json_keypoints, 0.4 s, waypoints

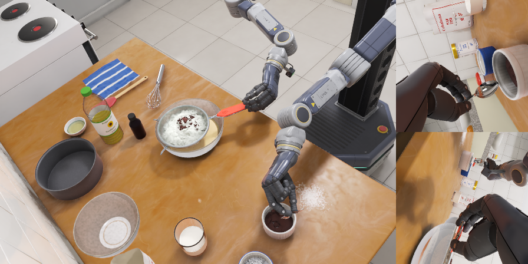R 624 18 98, 85 -33 -41, 37 93 2, 22, tips 15 26 125, 21 64 125, 4 61 126, -12 57 122, -28 59 109. L 815 367 125, 27 85 -44, -96 26 -9, 2, tips 15 -38 125, 24 -55 126, 6 -55 126, -10 -41 60, -22 -40 55. Camera 1116 610 928, -28 -58 -77, -77 61 -18
{"right": {"points": [521.6, 57.2, 146.5, 616.1, -1.7, 97.3, 631.5, 37.1, 98.1], "thumb": [15.0, 26.0, 124.8], "index": [21.1, 64.3, 124.9], "middle": [3.7, 61.2, 125.6], "ring": [-12.4, 57.5, 121.9], "little": [-27.9, 59.2, 109.5]}, "left": {"points": [781.9, 264.2, 178.5, 804.1, 369.5, 124.2, 825.6, 363.6, 126.3], "thumb": [15.4, -37.6, 124.9], "index": [23.8, -54.9, 125.7], "middle": [5.9, -55.0, 125.9], "ring": [-9.7, -41.2, 60.2], "little": [-21.5, -40.3, 54.8]}}

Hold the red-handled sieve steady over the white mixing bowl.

{"right": {"points": [521.4, 57.0, 146.6, 618.7, 4.9, 97.5, 628.7, 30.1, 98.0], "thumb": [15.2, 30.5, 123.6], "index": [21.1, 63.8, 125.2], "middle": [4.0, 59.1, 125.0], "ring": [-12.4, 57.2, 121.8], "little": [-27.8, 59.6, 109.5]}, "left": {"points": [782.5, 266.7, 177.3, 804.4, 372.2, 123.5, 823.7, 367.3, 125.4], "thumb": [15.6, -43.4, 123.1], "index": [23.5, -51.2, 124.8], "middle": [5.8, -52.3, 124.8], "ring": [-9.7, -41.3, 60.0], "little": [-21.3, -40.4, 54.8]}}
